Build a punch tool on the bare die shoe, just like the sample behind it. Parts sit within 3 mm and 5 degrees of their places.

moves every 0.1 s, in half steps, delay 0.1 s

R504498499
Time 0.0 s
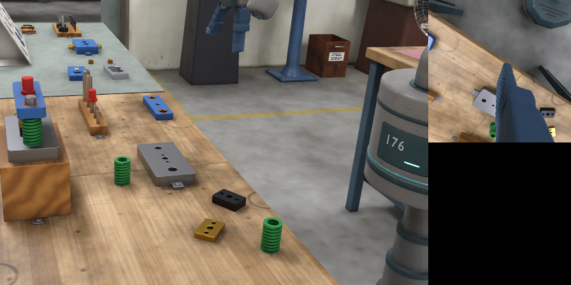C522 R521581597500600500562500421090e596460586

B503497500
B509489500
R500498500 B519477500
B528466500
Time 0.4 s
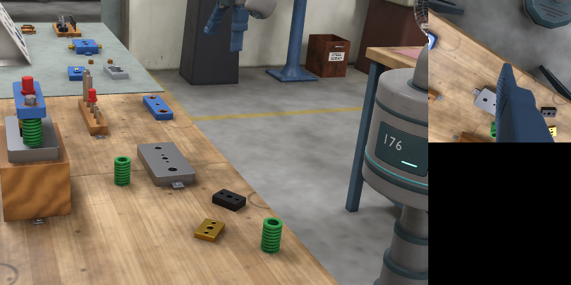C522 R519581598500600500562500421090e594460586

R495500503 B535458500
B539453500
B541451500
B540451499
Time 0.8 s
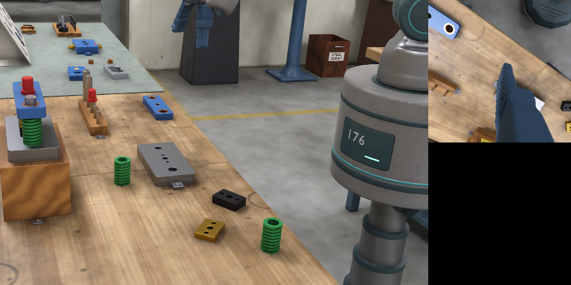C522 R496582603500600500562500421090e573460591

B537455499
B531462500
B523472500
B513484500
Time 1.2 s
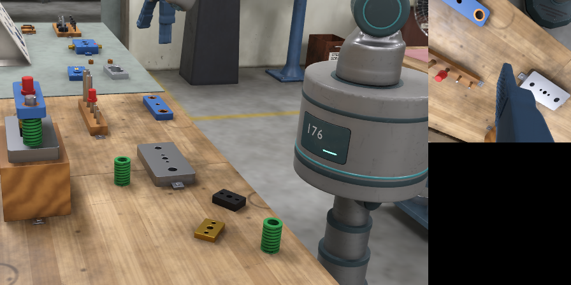C522 R474582608500600500561500421090e551460596

hold
hold
hold
hold
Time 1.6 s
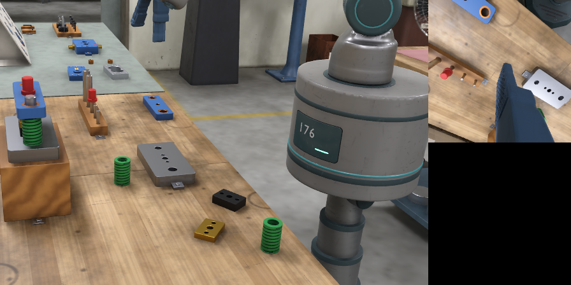C522 R472581609500600500561500421090e547460597

hold
hold
hold
R496502497500494500460
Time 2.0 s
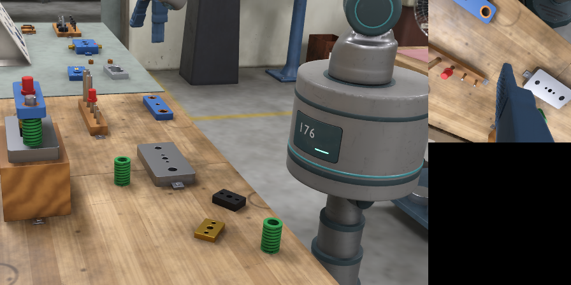C522 R471582609500600500561500421090e546460597

R489508494500486500460
R480516490500476500460
R472520488500468502460
R468522487500462502462
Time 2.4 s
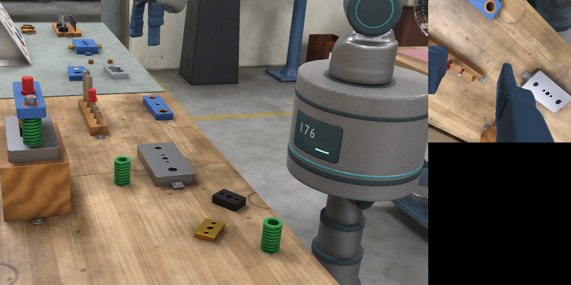C522 R468584608500600500570500429050e543462597

R466522485500460500500
R468524486500460500500
R466526485500462500500
R466526485500462502500
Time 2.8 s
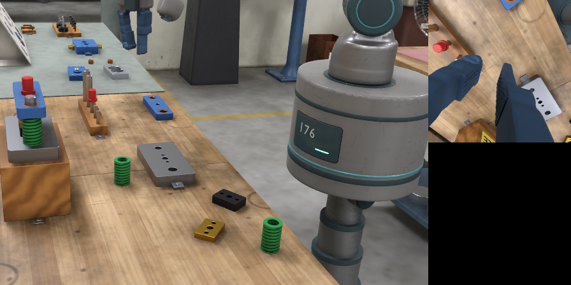C522 R461589605501600500587500451023e536467596

R466526485500462502500
R468526486500460502500
R468528486500460502500
R466528485500462502500
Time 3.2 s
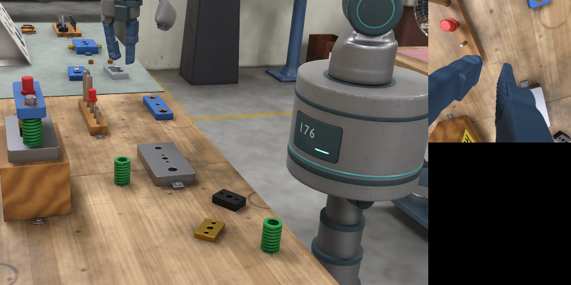C522 R453595602500600500597500477023e529473595

R466530487500462500500
R466532487500462500500
R468536486500462502500
R466538485500462502500
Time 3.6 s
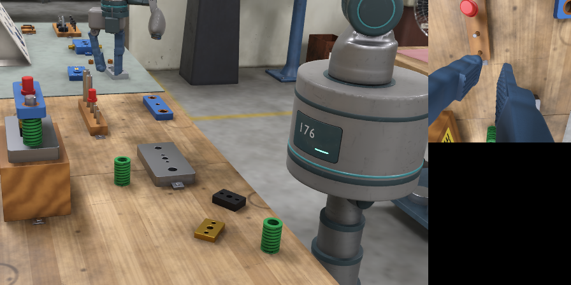C522 R446602599501600500600499504023e521480594

R468542486500462502500
R472548488500466502500
R478552489500472502500
R487544493502484502500
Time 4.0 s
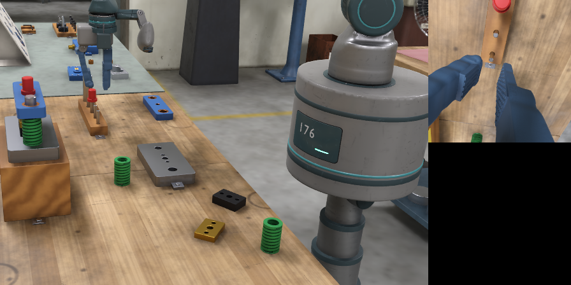C522 R439612597500600500596500529023e514488593

R496532497502492502500
R502514498
hold
R502496500
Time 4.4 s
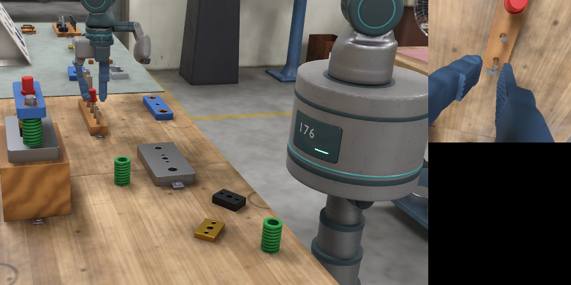C522 R437618596500600500594500535023e511494593

hold
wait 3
R504494499
hold
R504494499
